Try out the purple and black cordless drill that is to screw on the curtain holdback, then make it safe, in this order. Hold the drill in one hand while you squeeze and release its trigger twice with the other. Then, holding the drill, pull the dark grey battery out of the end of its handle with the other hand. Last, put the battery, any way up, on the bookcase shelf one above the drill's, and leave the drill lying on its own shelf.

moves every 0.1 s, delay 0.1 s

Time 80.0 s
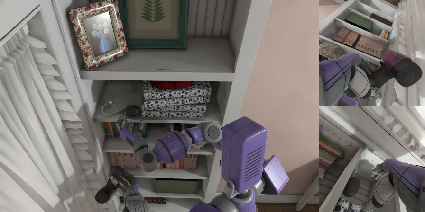C543 R468694436511494599403479510070t515504625i524589625m506589625r490540566e552696421 L451724386426495567457427447036t516478624i523427625m505427626r489424621e498724276

R526468479491497513500t500501500 L493511523507498493500
R527470485493497514500e522475495 L494510525508498492500
R520478492495498511500 L494511528509497491500
R511488497497500506500 L494510530510496490500
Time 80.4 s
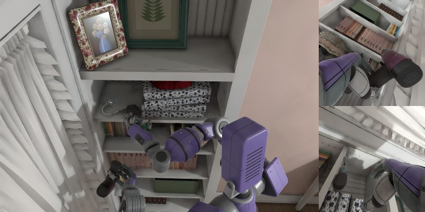C543 R478682428506508600408462508069t515505625i524589625m506589625r490540566e560686420 L447730396423497564450440438036t516478624i523427625m505427626r489424621e487730283

R504495499 L495510532511496489500
R501499500 L496510532512496489500
L500507531512495489500e476546539
L503503527511495491500
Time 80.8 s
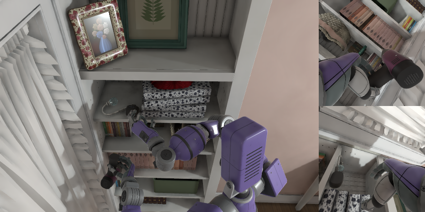C543 R479680427506510599409459509069t515505624i524589625m506589625r490540566e560686420 L444735410419501559446460426036t516478624i523427625m505427626r489424621e473751299

L504501517506497495500t499457482m500515495r500506498
L502500505502499498500
hold
hold
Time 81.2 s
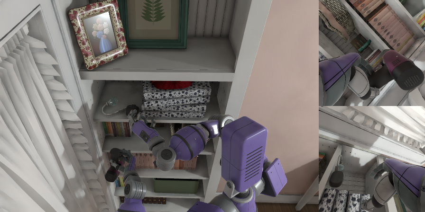C543 R480680427506510599409459509069t515505624i524589625m506589625r490540566e560686420 L445736416417502556446471421036t515479624i523428625m505427626r489423621e471757305

hold
L501499500
Lt501457482r499506499
R500500500
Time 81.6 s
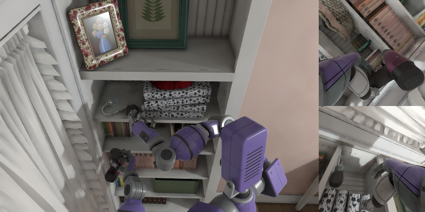C543 R480680427506510599409459509069t515505625i524589625m506589625r490540566e560686420 L445736416417502556446470421036t515479624i523428625m505427626r489423621e471757304

hold
hold
L501498501501499499500
L503497505504498497500t502457482
L507496511507497495500
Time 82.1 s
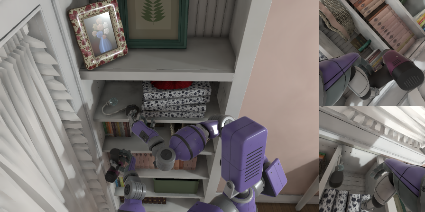C543 R480680427506510599409459509069t515505624i524589625m506589625r490540566e560686420 L445736416417503555447472420036t515479624i523428625m505427626r489423621e470758306

L512498516508495493500
L515501519509494491500
L515503521508493489500
L514505524507494489500e497520544
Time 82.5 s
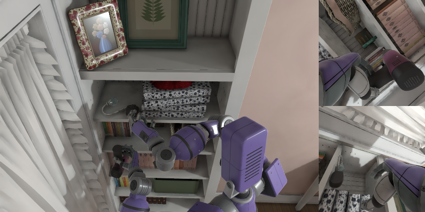C543 R480680428506510599409459509069t515505625i524589625m506589625r490540566e560686420 L450736423413507549451488414036t515479624i523428625m505427626r489423621e468768321

L510504530505495490500t503457482e498515546
L505504536503496491500e501512549
L504503543503497492500e503509552
L503503544503498492500
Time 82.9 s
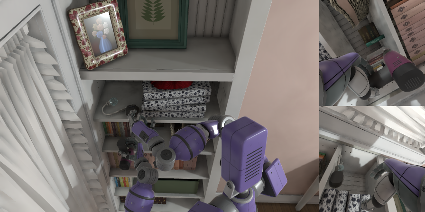C543 R480680427506510599409459509069t515505624i524589625m506589625r490540566e561686420 L453739437411517543457501410036t515479624i523428625m505428626r489423621e468774342

L501505534502497489500t505456482i497527491
L498506520502496485500
L497508515502496482500
L495507515502496482500
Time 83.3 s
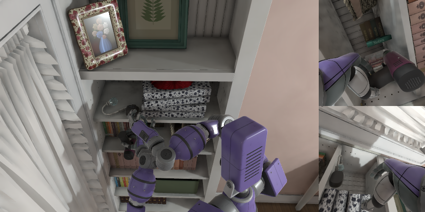C543 R480680428506510599409459510069t515505624i524589625m506589625r490540566e560686420 L453743450414533539463511408036t515479624i523428625m505428625r489423621e471775357

L493506516502496482500
L492506516501497482500
L492506515501498482500
L492505514501498483500
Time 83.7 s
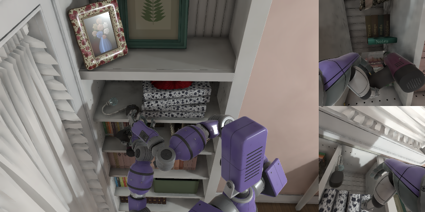C543 R480680428506510599409459509069t515505624i524589625m506589625r490540566e560686420 L450747457424555534472520406036t515479624i523429625m505428625r488423621e473774366

L491506512500499483500
L491508510500500482500t507456481i497527490m499514496
L491509509500500481500
L491508508500500481500
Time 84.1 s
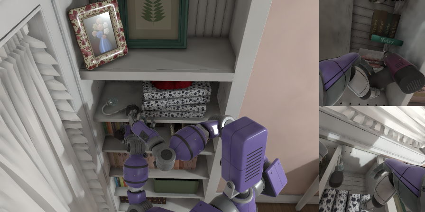C543 R480680427506510599409459509069t515505624i524589625m506589625r490540566e560686420 L446751462440573533480526406036t514479624i521429625m505428625r488424621e475771371

L492508507500500481500
L492512506500500482500
L493513506500500482500
L493512504500499482500
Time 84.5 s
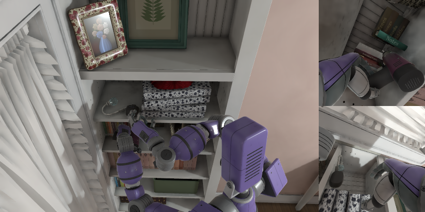C543 R480680427506510599409459509069t515505624i524589625m506589625r490540566e560686420 L443757465463587533488530405036t514479624i520429625m504428625r488424621e476768375

L494512503500499482500
L495512503500500483500
L497510502500500487500
L498507500500500491500
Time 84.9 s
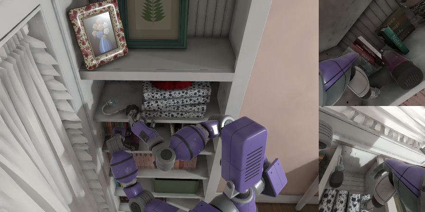C543 R480680427506510599409459509069t515505624i524589625m506589625r490540566e560686420 L441762466487594532496531405036t515479624i520429625m504429625r488425621e476766378

L499503500501500495500
hold
hold
hold
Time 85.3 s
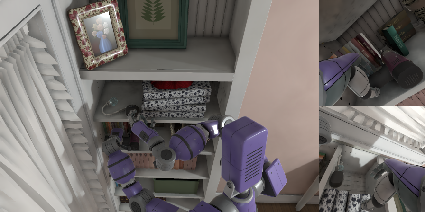C543 R480680427506510599409459509069t515505624i524589625m506589625r490540566e560686420 L441764466493595532498532405036t516479624i520429625m504429625r488425621e476766378

hold
L500500500500499500500t503465488i500520494m501510498
Lt501487498i500507499m500503500r500501500
Lt500501500i500499500m500499500r500499500
Lt500501500i500499500r500499500
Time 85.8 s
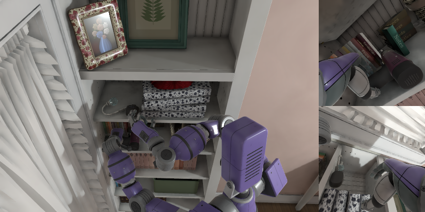C543 R480680428506510599409459509069t515505624i524589625m506589625r490540566e560686420 L441764466493595532498532405038t516481625i520428626m504428626r488424621e476766378

Lt500501500i500498500m500498500r500498500
Lt500501500i500498500m500498500r500497500
Lt500505499i500495500m500495500r500494500
L500500500t500508499i500492500m500492500r500491500
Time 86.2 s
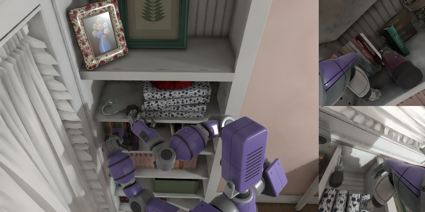C543 R480680427506510599409459509069t515505624i524589625m506589625r490540566e560686420 L441764466493595532499532405044t516484625i520424626m504425626r488421621e476766378

Lt500505500i501494500m500494500r500494500
Lt500501500i501498500r500498500
L500498499i501500500r500502501
L501489496t499498500r500503501
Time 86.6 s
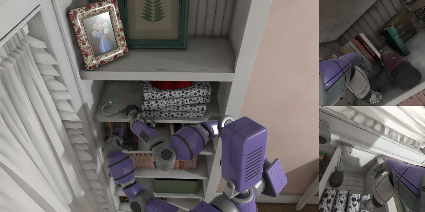C543 R480680428506510599409459509069t515505625i524589625m506589625r490540566e560686420 L441764466493595532499532405054t516489624i521419626m504419626r488416621e476766378

L502479492r500503500
L500473482
L497470471
L496476462
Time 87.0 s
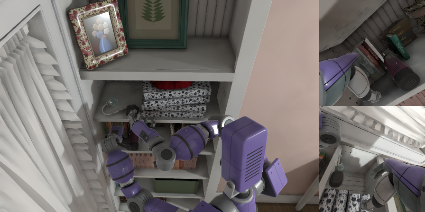C543 R480680428506510599409459509069t515505625i524589625m506589625r490540566e560686420 L441753459493594532498532405053t515487624i521419626m504419626r488419621e473763375

L499484457
L510494457
L521499462
L531503468
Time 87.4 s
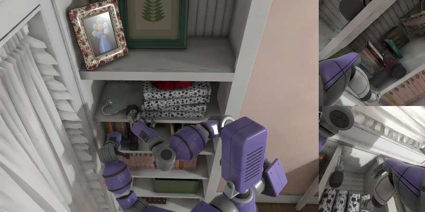C543 R480680427506510599409459509069t515505625i524589625m506589625r490540566e560686420 L445749441492594532499532405053t515487624i521419626m504419626r488419621e470768363

L537506475
L533507482
L526506488
L515503494
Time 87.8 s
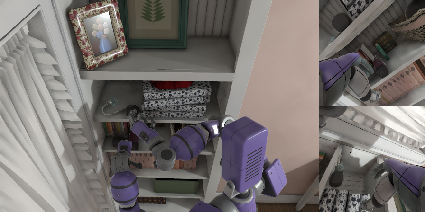C543 R480680427506510599409459509069t515505624i524589625m506589625r490540566e560686420 L459751432492594532499532405053t515487624i521419626m504419626r488419621e471776357

hold
hold
hold
L500500500
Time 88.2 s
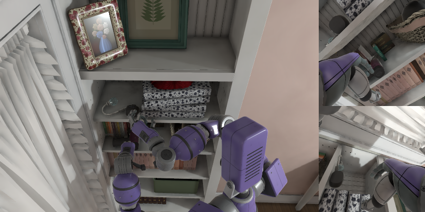C543 R480680427506510599409459509069t515505624i524589625m506589625r490540566e560686420 L460751432493595532499532405053t515487624i521419626m504419626r488419621e471776357

hold
hold
hold
hold
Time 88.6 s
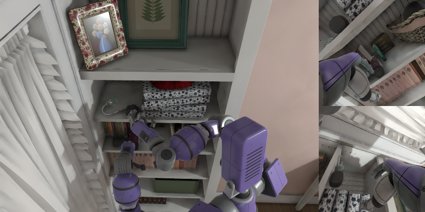C543 R480680427506510599409459509069t515505625i524589625m506589625r490540566e560686420 L460751432493595532499532405053t515487624i521419626m504419626r488419621e471776357

hold
hold
hold
hold
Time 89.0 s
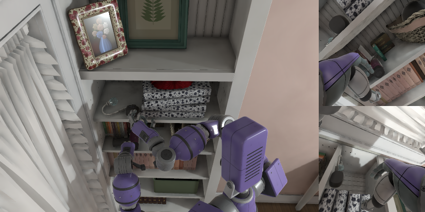C543 R480680427506510599409459509069t515505625i524589625m506589625r490540566e560686420 L460752432493595532499532405053t515487624i521419626m504419626r488419621e471776357

done
